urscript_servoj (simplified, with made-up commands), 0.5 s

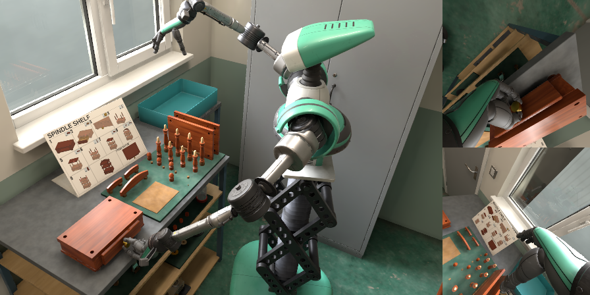R joints 113 37 -74 79 -103 94 -140, 555 -169 571, 0 0 -100, 100 0 0, 96, tips 15 -12 123, 21 106 124, 4 106 125, -13 107 122, -28 104 102. L joints 61 56 -103 64 5 10 -103, 597 380 50, 92 -38 -7, 7 -2 100, 3, tips 12 -35 124, 23 -60 125, 7 -45 69, -10 -42 62, -22 -41 55. Torso joints 367. Base. Camera 164 1240 1112, 10 -82 -57, -99 -14 3
right: servoj([1.9695, 0.6460, -1.2875, 1.3873, -1.8006, 1.6426, -2.4378])
right: rq_move(0)
right: set_thumb([0.015, -0.012, 0.123])
right: set_index([0.021, 0.106, 0.124])
right: set_middle([0.004, 0.106, 0.125])
right: set_ring([-0.013, 0.107, 0.122])
right: set_little([-0.028, 0.104, 0.102])
left: servoj([1.0587, 0.9760, -1.8057, 1.1088, 0.0959, 0.1725, -1.7932])
left: rq_move(247)
left: set_thumb([0.012, -0.035, 0.124])
left: set_index([0.023, -0.060, 0.125])
left: set_middle([0.007, -0.045, 0.069])
left: set_ring([-0.010, -0.042, 0.062])
left: set_little([-0.022, -0.041, 0.055])
set_torso([0.367])
set_base([0.000, 0.000, 0.0000])

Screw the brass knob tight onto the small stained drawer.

right: servoj([1.9691, 0.6446, -1.2880, 1.3840, -1.8009, 1.6418, -2.4395])
left: servoj([1.0636, 0.9723, -1.8142, 1.1054, 0.0942, 0.1725, -1.7888])
left: rq_move(255)
left: set_thumb([0.001, -0.036, 0.124])
left: set_index([0.030, -0.059, 0.124])
set_base([0.000, 0.000, -0.0001])
